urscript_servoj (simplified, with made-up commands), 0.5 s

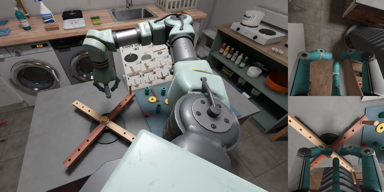R joints 98 69 -104 112 -120 100 -2, 427 -382 171, 0 0 -100, -97 -23 0, 21, tips 0 -19 133, 16 9 132, -16 9 132. L joints 120 65 -105 123 -111 114 -69, 382 318 295, 0 0 -100, 3 -100 0, 22, tips 0 19 133, 17 -10 133, -16 -9 133. Torso joints 448. Base. Head -61 47. Camera 65 -70 633, 33 -59 -73, -87 -49 0
right: servoj([1.7182, 1.2046, -1.8072, 1.9534, -2.1005, 1.7489, -0.0283])
right: rq_move(217)
right: set_thumb([0.000, -0.019, 0.133])
right: set_index([0.016, 0.009, 0.132])
right: set_middle([-0.016, 0.009, 0.132])
left: servoj([2.0942, 1.1310, -1.8366, 2.1420, -1.9330, 1.9958, -1.2129])
left: rq_move(215)
left: set_thumb([0.000, 0.019, 0.133])
left: set_index([0.017, -0.010, 0.133])
left: set_middle([-0.016, -0.009, 0.133])
set_torso([0.448])
set_base([0.000, 0.000, 0.0000])
set_head([-1.0570, 0.8196])

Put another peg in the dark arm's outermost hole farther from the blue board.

right: servoj([1.7473, 1.6123, -1.8259, 2.0826, -2.1867, 1.8182, -0.3598])
right: set_index([0.016, 0.009, 0.133])
right: set_middle([-0.016, 0.009, 0.133])
left: servoj([2.0934, 1.1295, -1.8372, 2.1399, -1.9336, 1.9954, -1.2137])
left: set_index([0.017, -0.009, 0.133])
left: set_middle([-0.016, -0.010, 0.133])
set_base([0.000, 0.000, 0.0002])
